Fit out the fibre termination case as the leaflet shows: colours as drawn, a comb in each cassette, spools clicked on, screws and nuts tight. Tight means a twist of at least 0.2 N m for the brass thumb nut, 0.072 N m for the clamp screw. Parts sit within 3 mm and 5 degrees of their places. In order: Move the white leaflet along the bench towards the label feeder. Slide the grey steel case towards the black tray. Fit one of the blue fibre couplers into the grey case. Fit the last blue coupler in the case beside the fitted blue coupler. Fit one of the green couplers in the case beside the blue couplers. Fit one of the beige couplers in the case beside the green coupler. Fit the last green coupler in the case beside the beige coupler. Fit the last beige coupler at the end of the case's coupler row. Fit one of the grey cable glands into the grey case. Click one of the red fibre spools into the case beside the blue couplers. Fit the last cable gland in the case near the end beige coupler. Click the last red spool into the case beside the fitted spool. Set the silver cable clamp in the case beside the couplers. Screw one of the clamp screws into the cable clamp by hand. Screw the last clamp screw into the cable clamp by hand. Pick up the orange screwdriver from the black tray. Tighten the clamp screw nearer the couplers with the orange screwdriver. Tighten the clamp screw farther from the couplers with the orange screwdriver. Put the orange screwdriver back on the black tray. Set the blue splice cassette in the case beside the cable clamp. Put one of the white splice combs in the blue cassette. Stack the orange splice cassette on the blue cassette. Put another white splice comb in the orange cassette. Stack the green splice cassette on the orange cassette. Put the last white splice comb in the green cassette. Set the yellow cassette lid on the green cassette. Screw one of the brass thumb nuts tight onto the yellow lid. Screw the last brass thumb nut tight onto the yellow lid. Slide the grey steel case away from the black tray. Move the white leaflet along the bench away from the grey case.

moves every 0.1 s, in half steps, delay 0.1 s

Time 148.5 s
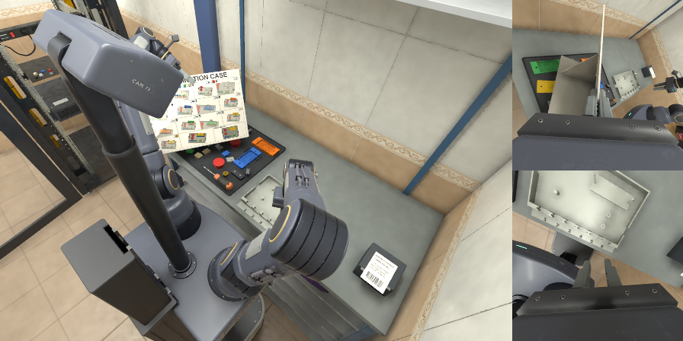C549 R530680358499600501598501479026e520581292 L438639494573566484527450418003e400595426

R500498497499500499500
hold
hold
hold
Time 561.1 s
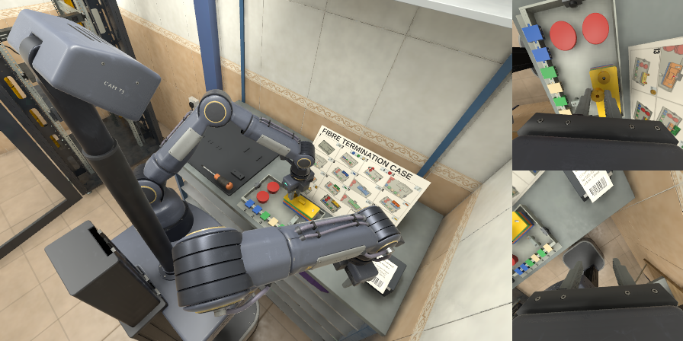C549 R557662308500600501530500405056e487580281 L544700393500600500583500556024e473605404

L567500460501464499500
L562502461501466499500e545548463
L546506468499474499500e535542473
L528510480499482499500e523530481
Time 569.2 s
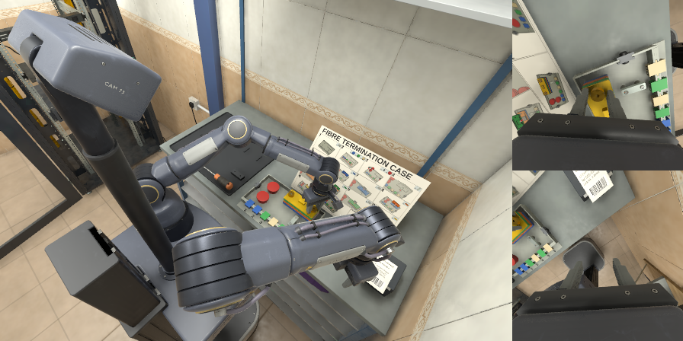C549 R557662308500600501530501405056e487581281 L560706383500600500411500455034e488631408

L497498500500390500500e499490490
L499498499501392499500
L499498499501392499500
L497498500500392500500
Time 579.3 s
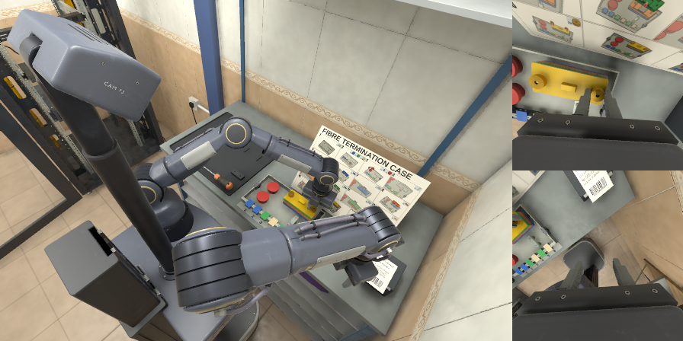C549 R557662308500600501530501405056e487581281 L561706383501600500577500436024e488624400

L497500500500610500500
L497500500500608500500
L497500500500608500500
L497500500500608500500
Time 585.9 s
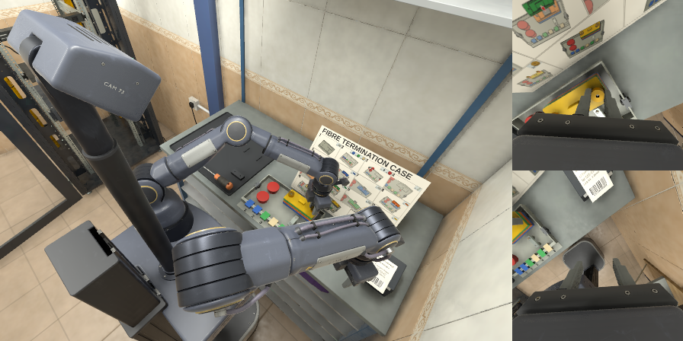C549 R557662308500600501530501405056e487581281 L561707383501600500507500400023e488627404

L496500501500608500500
L496500501499606501500
L497500500499606501500e504520513
L497500500500606500500
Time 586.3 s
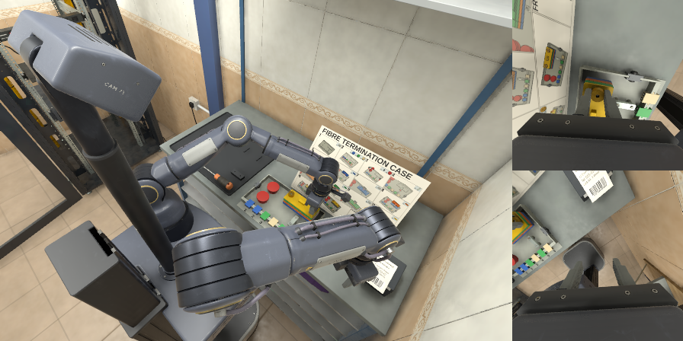C549 R557662308500600501530501405056e487581281 L561707383501600500433501426023e488630407

L497500500500608500500
L497500500500606500500
L497500500501608501500e503520509
L497500500501608501500
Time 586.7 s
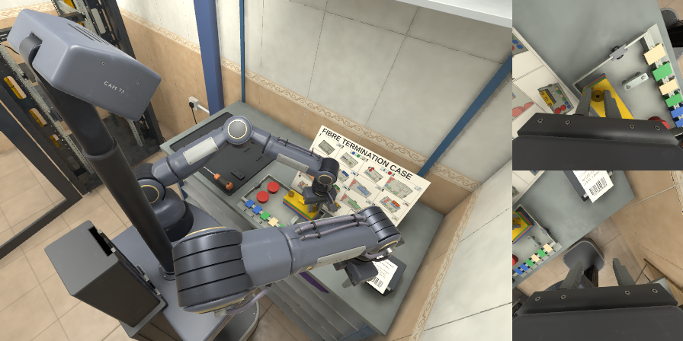C549 R557662308500600501530501405056e487580281 L561707383501600500400501497023e488632409

L497500500499606501500
L497500500499610501500
L497500500500600500511
L497500500500566500500
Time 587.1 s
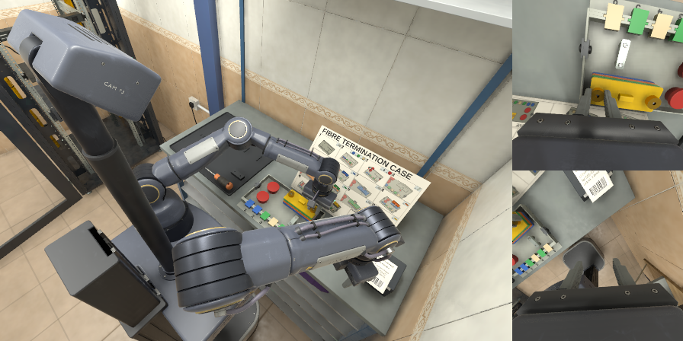C549 R557662308500600501530501405056e487581281 L561707383501600500428500570023e488636411

L497500500500518500500
L497500500500460500500e501502499
L497496500500414500500
L497496500500396500500
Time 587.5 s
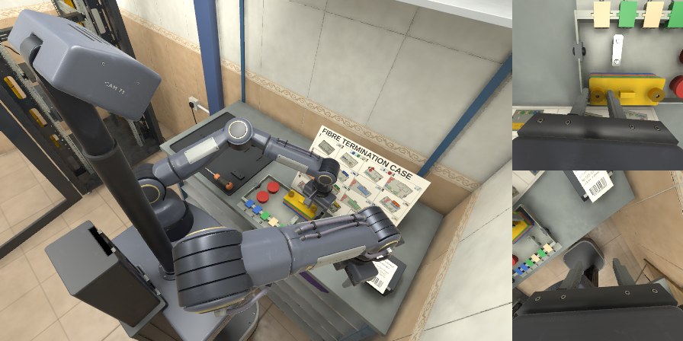C549 R557662308500600501530501405056e487581281 L561707383500600500426500568034e489636411

L497496500500390500500e500490492
L497498500500392500500
L497500500501394499500
L496498498501392499500
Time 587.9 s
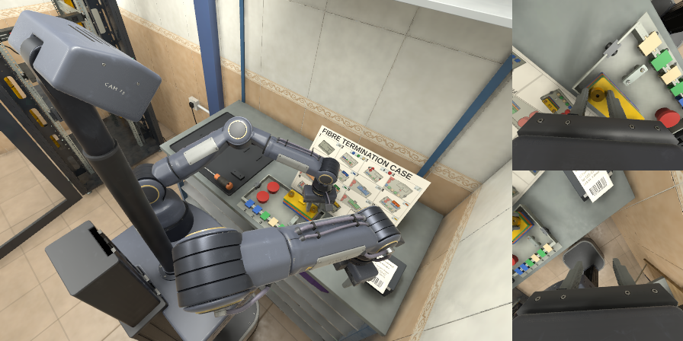C549 R557662308500600501530501405056e487581281 L561707383500600500400500493034e488634410

L496498498500394500500e500490492
L497498500500392500500
L497500500500392500500
L497498500500392500500
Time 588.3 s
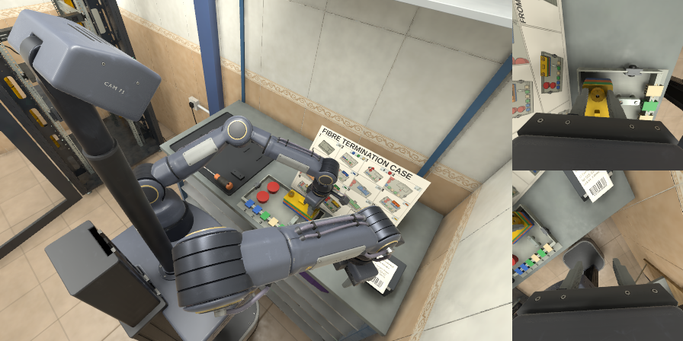C549 R557662308500600501530501405056e487581281 L561707383500600500436500423034e488631408

L497498500500394500500e500490489
L497496500500392500500
L497498500501392499500
L499498499501392499500
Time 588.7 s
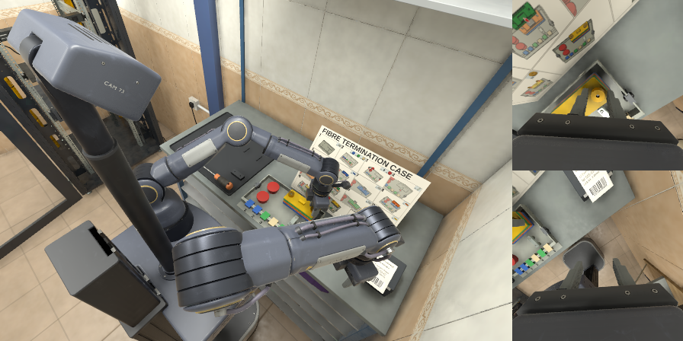C549 R557662308500600501530500405056e487580281 L561707383500600500512500401034e488628405

L497498497500394500500e499492487
L497498500500392500500
L497498500500394500500
L499498499501394499500
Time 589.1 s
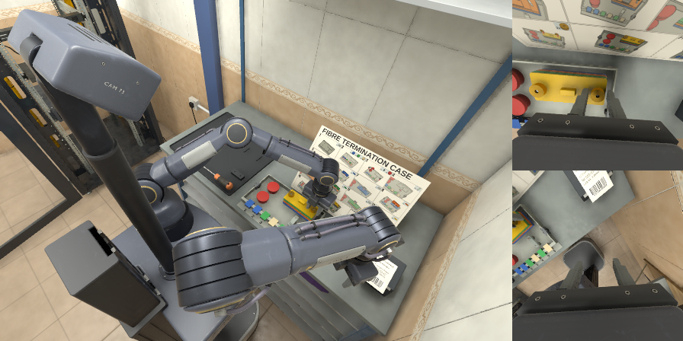C549 R557662308500600501530500405056e487581281 L561707383500600500579500439034e488625401

L497498500501392499500
L497498500500392500500e501494486
L499498501500392500500
L499498501501392499500
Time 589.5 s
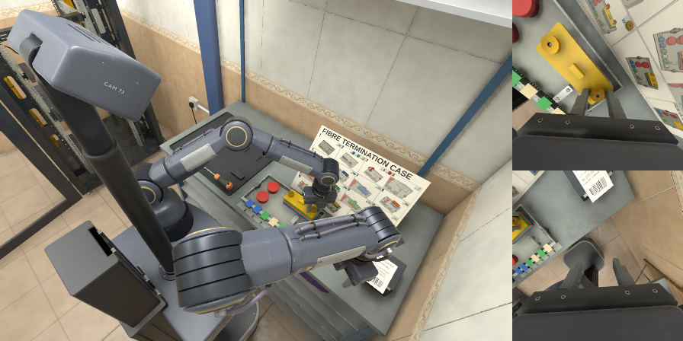C549 R557662308500600501530501405056e487581281 L561707382500600500599500515034e488623397

L497498500501392499500
L496498498500394500500
L497498500500400500500
L499498501501436499500
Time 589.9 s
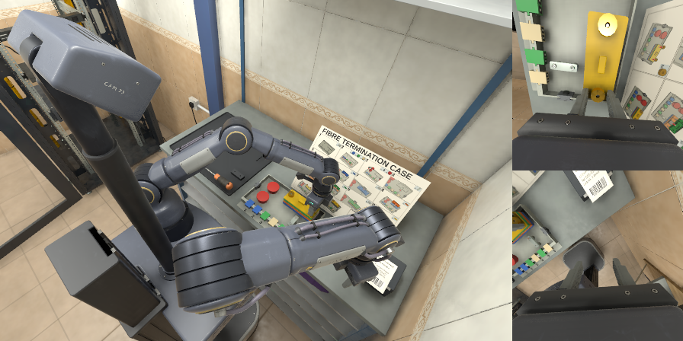C549 R557662308500600501530501405056e487581281 L561707383500600500557500582034e488621392

L497498500501478499480
L497498500
L497498500500504500500
hold
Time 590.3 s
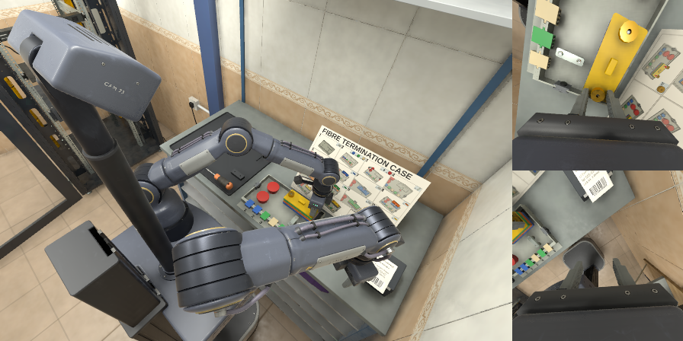C549 R557662308500600501530501405056e487581281 L561707383500600500541500591026e488620390

hold
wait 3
L497498500500544500500e501508518
L497498500500590500500
L497500500499606501500
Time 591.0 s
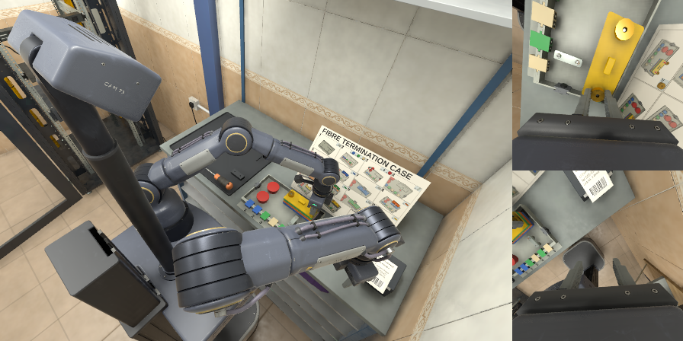C549 R557662308500600501530501405056e487581281 L561707383500600501554499584025e488620392

L497500500499608501500
L497500500499608501500
L497500500499610501500
L497500500499610501500
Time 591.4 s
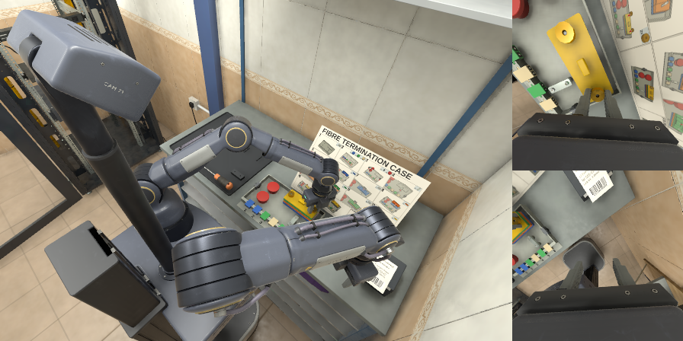C549 R557662308500600501530501405056e487581281 L561707382501600501598499521025e488622396

L497500500499606501500e501518524
L497500500499608501500
L497500500499606501500
L497500500500610500500
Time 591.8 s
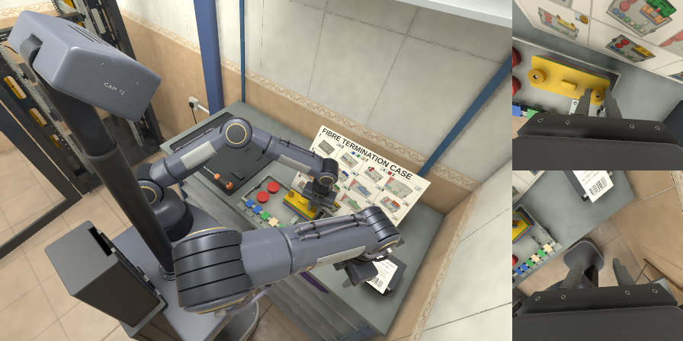C549 R557662308500600501530501405056e487581281 L561707382501600500583500444025e488625401

L497500500500610500500
L499500501500608500500
L499500501500606500500e504520519
L499500501500608500500
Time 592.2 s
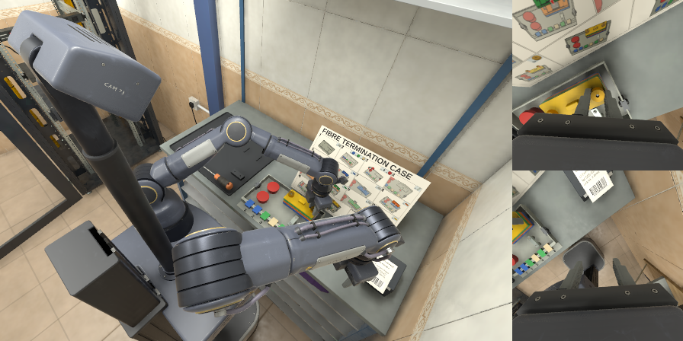C549 R557662308500600501530501405056e487581281 L560707383501600500516500401025e488627404

L497500500500606500500
L497500500500606500500
L497500500500608500500
L497500500500608500500e505520512
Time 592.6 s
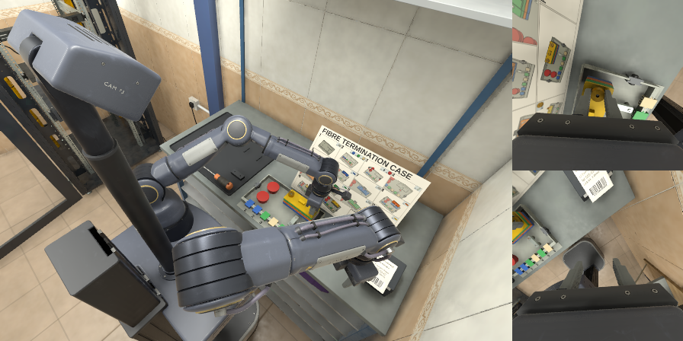C549 R557662308500600501530501405056e487581281 L560707383501600500448501415025e488630407

L497500500501608501500
L497500500501610501500
L497500500499608501500
L497500500499606501500
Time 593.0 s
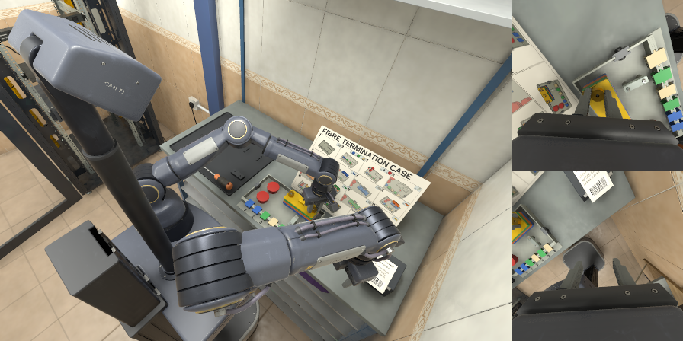C549 R557662308500600501530501405056e487581281 L561707383501600501401501490025e488633410

L497500500499600501500e504520507
L497498500500486500500
hold
hold
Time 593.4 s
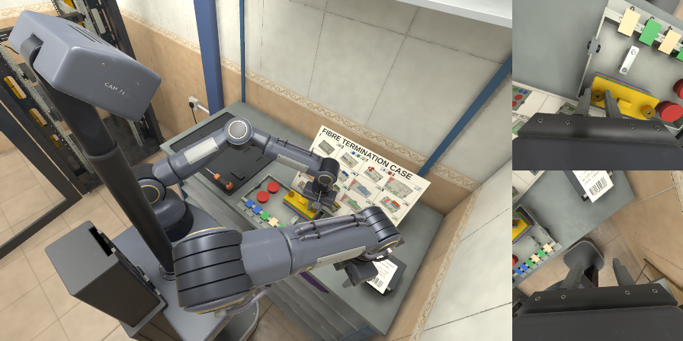C549 R557662308500600501530501405056e487581281 L561707383501600500406501533024e488635411

hold
hold
L497498500500518500500
L497498500500532500500
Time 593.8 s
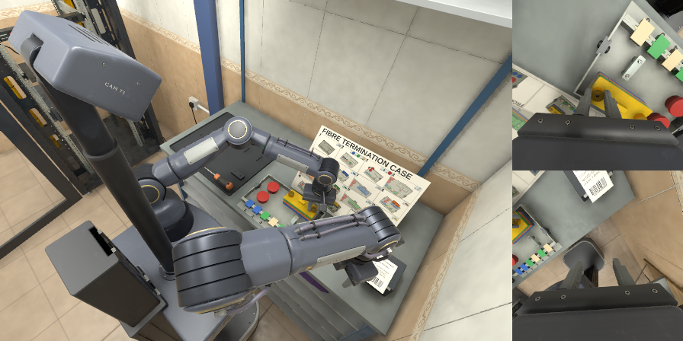C549 R557662308500600501530501405056e487581281 L561707383501600500403501524023e488634410

L497498500500526500500
hold
hold
L497498500500506500510
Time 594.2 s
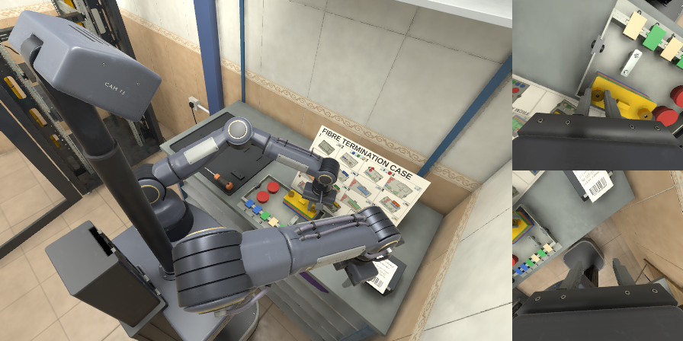C549 R557662308500600501530501405056e487581281 L561707383501600500407501536023e488635411

hold
hold
hold
hold
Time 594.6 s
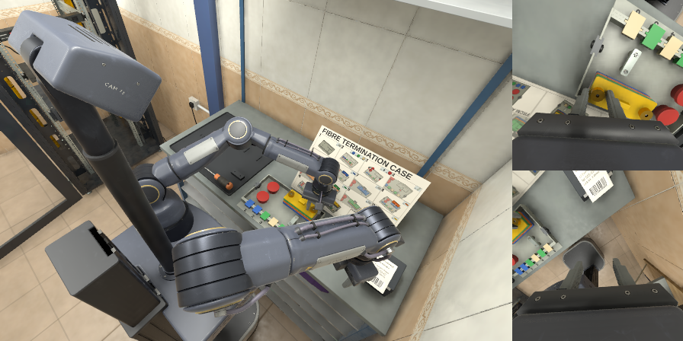C549 R557662308500600501530501405056e487581281 L561707383501600500408500538033e488635411

hold
hold
R484504518500488500500 L497476500
R470512536500476500500 L496450501500498500513
R461516550500468500500 L486428508499494499500
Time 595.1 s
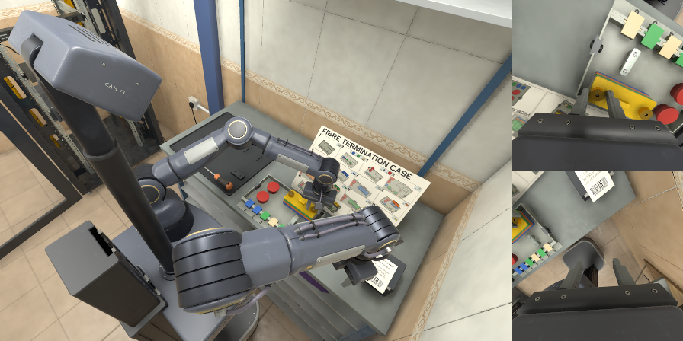C549 R556662310500600501533501406056e486581281 L561705383500600500408500539033e488634410

R457520559500464500500 L471418519493488498500
R452520563500462500500 L452434536489478500500
R452520563501462499500 L439458549486470499500
R454520562501460499500 L430470554485468498500
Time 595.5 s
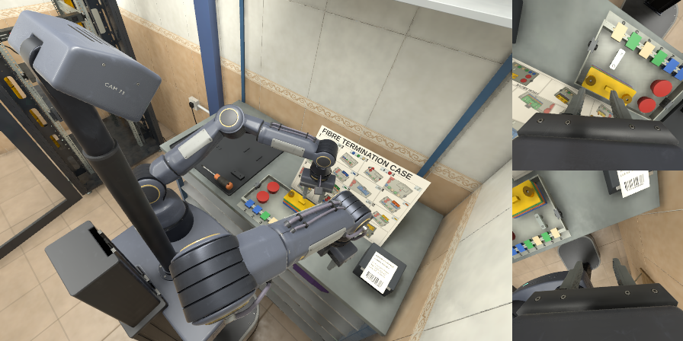C549 R548667321500600500556500417056e487582279 L555691387501600496405503530046e481625416

R454520559500462500500 L429474553485468498500e419474575
R454520559500462500500 L432474553483466499500
R455522561500462500500 L433474554483466499500
R454522562500462500500 L431474556483466499500
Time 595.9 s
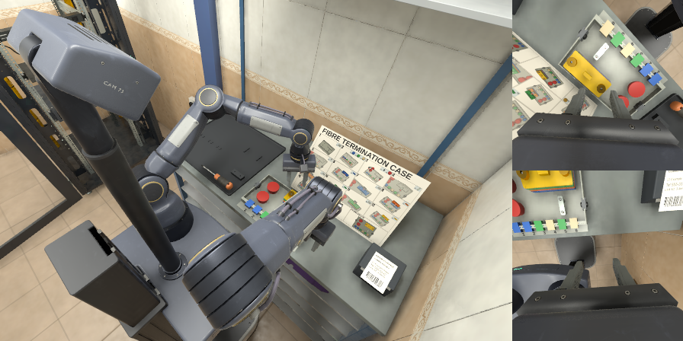C549 R538671335500600500578500437056e493581279 L541685399505599485400506505046e464618432

R454520562500462500500 L430474554483466499500
R454520559501462501500 L432474553483468499500
R457520556501462501500 L433472554485468498500
R466516545500470500500 L433472554485466498500
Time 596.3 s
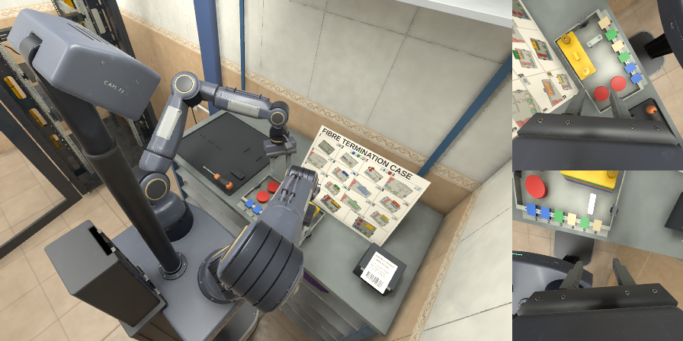C549 R529676348500600500593500462056e504581284 L526679411512596475403506478046e443612440

R475510534501480499500 L433474554483466499500e406488514
R485504516503490500500 L434474553483468499500e412492508
L434472556483468499500
L431472556485466498500
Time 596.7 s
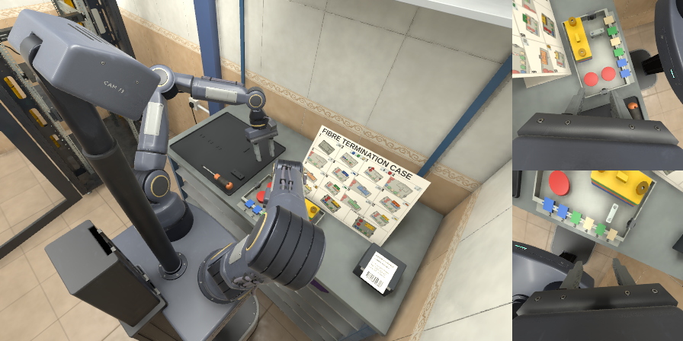C549 R523679356500600500598500478056e511581289 L512674423520592467411503454046e422609443

L433474557485466498500
L436474554483468499500
L434472556483468499500
L436474554485468498500
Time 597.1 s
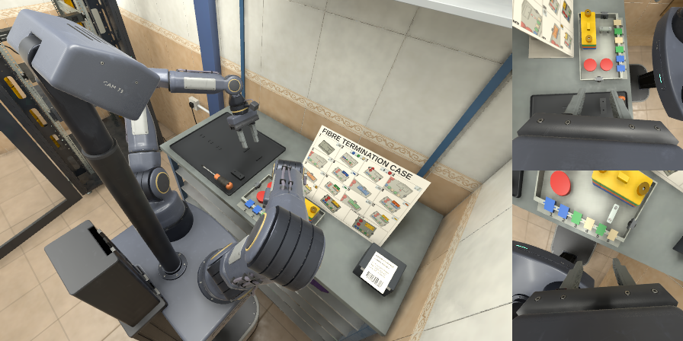C549 R523679356500600500598500478056e511581289 L497668435531588463426497433046e404605439

L434474556485466498500
L433472557483466499500
L436474554483468499500e457496477
L436474557485468498500
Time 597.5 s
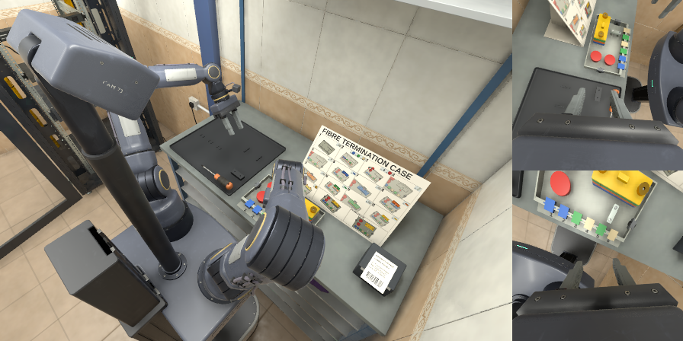C549 R523679356500600500598500478056e511581289 L483662448542582461445489417046e392602432

L434474558485468498500
L436472557483466499500
L434474556483466499500
L436474554485468498500
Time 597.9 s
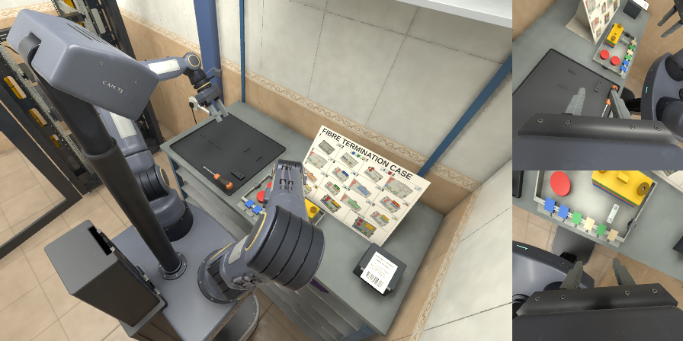C549 R523679356500600500598500478056e511581289 L471658459551578463464480409046e384601427

L434474558485468498500
L434474558483466499500
L436474557483466499500
L433474557483466499500
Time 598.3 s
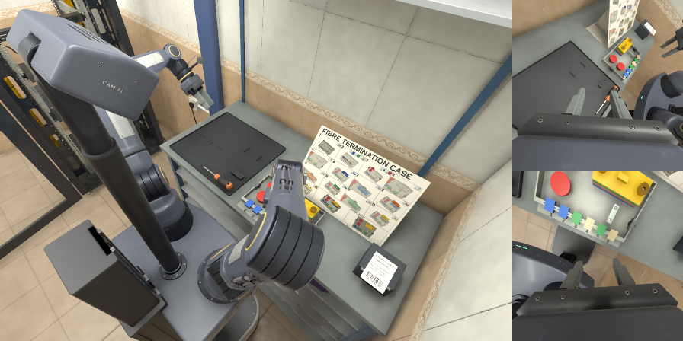C549 R523679356500600500598500478056e511581289 L457652472561573468487469406046e380601425

L433474557485468498500e483516508
L437474556486468499500e483520511
L439474554486468499500
L450480543487474498500
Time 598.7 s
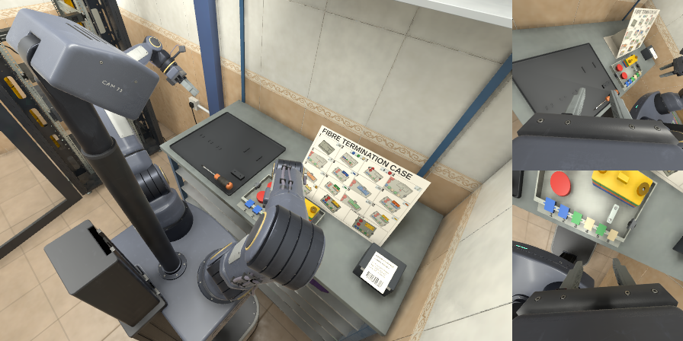C549 R523679356500600500598500478056e511581289 L440646487569568477513456411046e377604426

L465486530492482500500
L483492514497492500500
hold
L500498497
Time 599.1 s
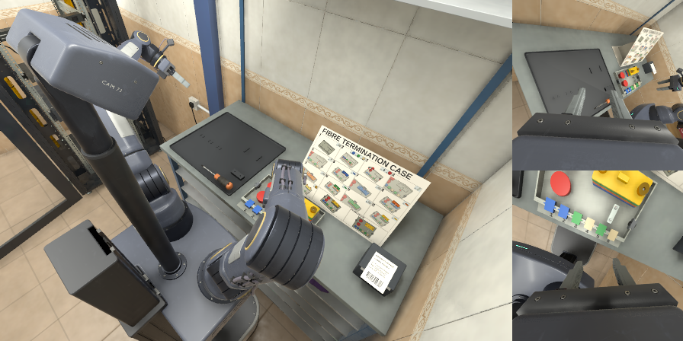C549 R523679356500600500598500478056e511581289 L432643495573566482525450417046e376607428

L502498496500500500500
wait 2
L502498496
R502500496 L503498494
hold
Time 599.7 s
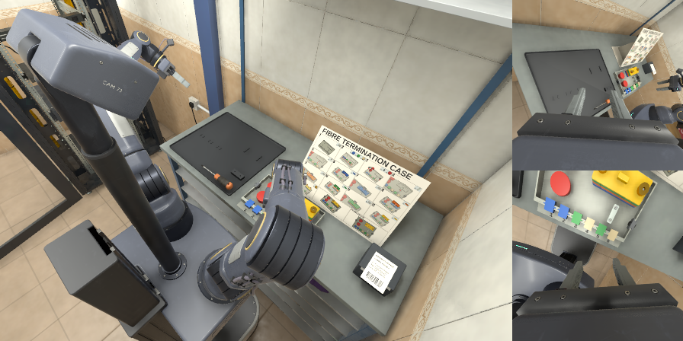C549 R523679356500600500598500478056e511581289 L432643495573566482525450417046e376607428

hold
hold
B500500498
B500498490
B499496477
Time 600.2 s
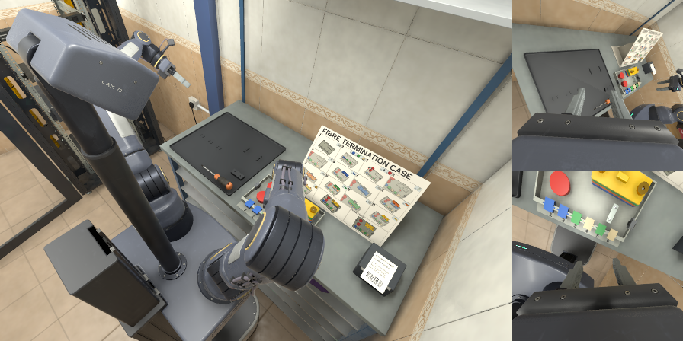C549 R523679356500600500597500478056e511581289 L433643494573566482525450417046e376606428

L503496494 B499494463
R501500496500500500500 B498493451
B498491439
B498490432
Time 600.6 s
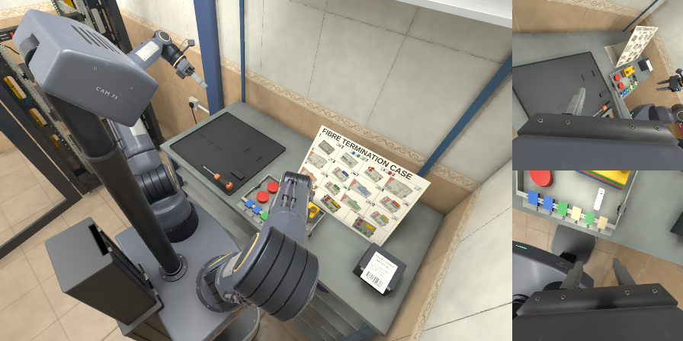C549 R527679343500600500594500466056e508581280 L455643492570566473514450415046e388606432

B498489427
B497488427
B497488428
B497490433
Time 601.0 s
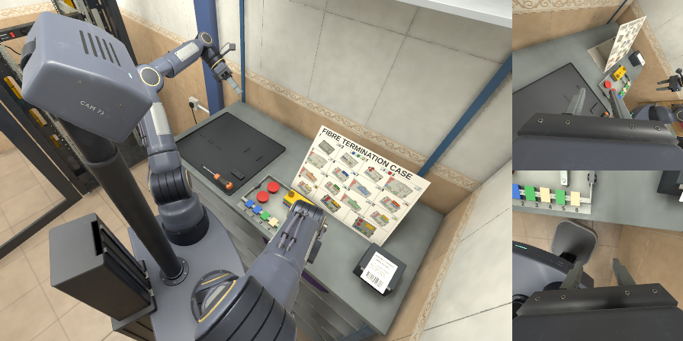C549 R531679320500600500584500446056e498581263 L492643481562566458495450414046e413606437

B498492443
B499493453
B499495467
B499497480
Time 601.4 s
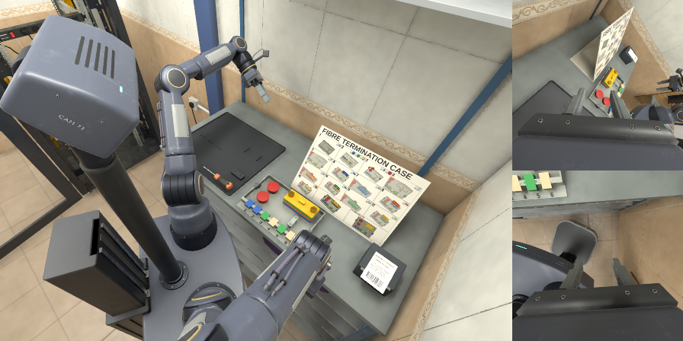C549 R530679303500600500574500433056e487581251 L518643468555566449481450415046e435606438

B500498490
B501499489
B502498477
B504496461
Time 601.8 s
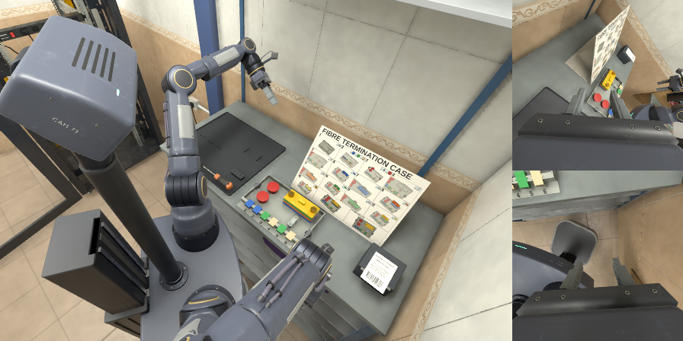C549 R529679299500600500571500430056e484581248 L525643464553566446478450416046e440606437

B505494448
B505492438
B505492433
R496498498 B506492429
